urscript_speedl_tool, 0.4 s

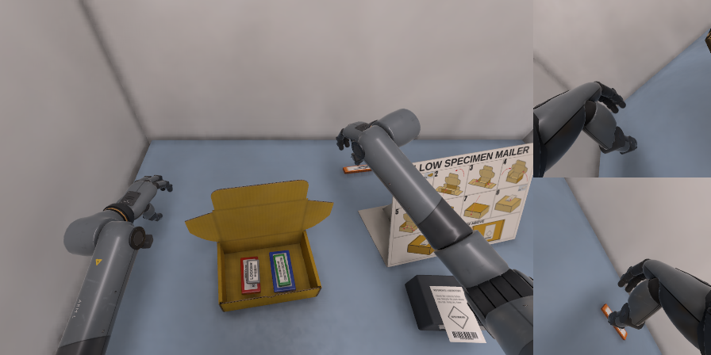R 251 534 544, 17 97 15, -40 -7 91, 52, tips 17 13 124, 27 81 125, 6 81 124, -16 81 121. L -288 580 400, 8 90 42, -15 43 -89, 60, tips 17 -8 124, 27 -85 125, 6 -85 125, -16 -85 121. Base. Head 0 50. Camera 1494, 0 77 64, 100 0 0

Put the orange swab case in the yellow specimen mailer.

speedl(in_tool([-0.117, 0.107, 0.152, 0.21, -0.20, 1.00]), a=5) # right
rq_move(118) # right
set_thumb([0.000, 0.000, 0.000]) # right
set_index([0.000, 0.000, 0.000]) # right
set_middle([0.000, 0.000, 0.000]) # right
set_ring([0.000, 0.000, 0.000]) # right
speedl(in_tool([0.000, 0.000, 0.000, 0.00, 0.00, 0.00]), a=5) # left
rq_move(95) # left
set_thumb([0.000, 0.000, 0.000]) # left
set_index([0.000, 0.000, 0.000]) # left
set_middle([0.000, 0.000, 0.000]) # left
set_ring([0.000, 0.000, 0.000]) # left
set_base([0.000, 0.000, 0.000])
set_head([0.00, 0.00])
